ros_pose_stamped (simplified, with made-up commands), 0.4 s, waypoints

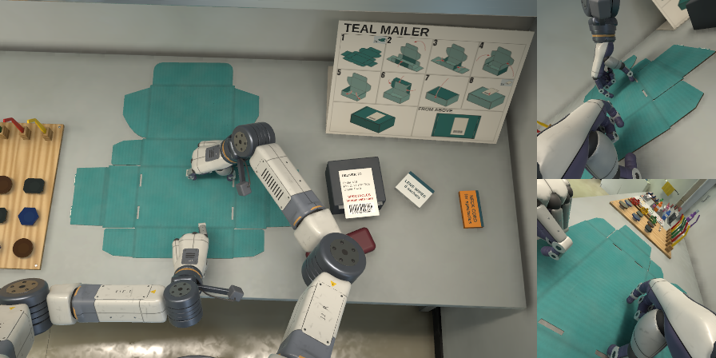R 601 -63 836, 1 0 -100, -2 100 0, 48, tips 15 3 123, 15 89 124, 6 43 74, -10 40 66, -22 39 60. L 420 -55 834, 21 1 -98, -98 -3 -21, 27, tips 16 -18 106, 16 -76 107, 6 -44 74, -10 -40 66, -21 -39 60. Base. Camera 104 -216 2201, 34 1 -94, 4 -100 0
right_pose: {position: {x: 0.6015, y: -0.0625, z: 0.8357}, orientation: {x: -0.012, y: 1.000, z: 0.001, w: 0.005}}
right_gripper: {position: 0.0485}
right_thumb: {thumb_x: 0.0155, thumb_y: 0.0029, thumb_z: 0.1232}
right_index: {index_x: 0.0151, index_y: 0.0892, index_z: 0.1238}
right_middle: {middle_x: 0.0062, middle_y: 0.0434, middle_z: 0.0741}
right_ring: {ring_x: -0.0098, ring_y: 0.0402, ring_z: 0.0657}
right_little: {little_x: -0.0216, little_y: 0.0389, little_z: 0.0597}
left_pose: {position: {x: 0.4196, y: -0.0547, z: 0.8341}, orientation: {x: -0.713, y: 0.693, z: -0.072, w: 0.078}}
left_gripper: {position: 0.0272}
left_thumb: {thumb_x: 0.0160, thumb_y: -0.0177, thumb_z: 0.1063}
left_index: {index_x: 0.0161, index_y: -0.0761, index_z: 0.1074}
left_middle: {middle_x: 0.0063, middle_y: -0.0435, middle_z: 0.0741}
left_ring: {ring_x: -0.0097, ring_y: -0.0401, ring_z: 0.0660}
left_little: {little_x: -0.0209, little_y: -0.0386, little_z: 0.0599}
base: {forward: 0.0000, left: 0.0000, turn_left: 0.000}

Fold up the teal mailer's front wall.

right_pose: {position: {x: 0.6008, y: -0.0635, z: 0.8105}, orientation: {x: -0.014, y: 1.000, z: 0.002, w: 0.002}}
right_gripper: {position: 0.0454}
right_thumb: {thumb_x: 0.0121, thumb_y: 0.0056, thumb_z: 0.1224}
right_index: {index_x: 0.0148, index_y: 0.0892, index_z: 0.1235}
right_middle: {middle_x: 0.0062, middle_y: 0.0433, middle_z: 0.0744}
right_ring: {ring_x: -0.0099, ring_y: 0.0404, ring_z: 0.0662}
right_little: {little_x: -0.0212, little_y: 0.0394, little_z: 0.0596}
left_pose: {position: {x: 0.4323, y: -0.0543, z: 0.8181}, orientation: {x: -0.714, y: 0.693, z: -0.072, w: 0.072}}
left_gripper: {position: 0.0273}
left_thumb: {thumb_x: 0.0153, thumb_y: -0.0171, thumb_z: 0.1061}
left_index: {index_x: 0.0161, index_y: -0.0763, index_z: 0.1072}
left_middle: {middle_x: 0.0063, middle_y: -0.0434, middle_z: 0.0744}
left_ring: {ring_x: -0.0098, ring_y: -0.0403, ring_z: 0.0663}
left_little: {little_x: -0.0207, little_y: -0.0385, little_z: 0.0600}
base: {forward: 0.0000, left: 0.0001, turn_left: 0.000}
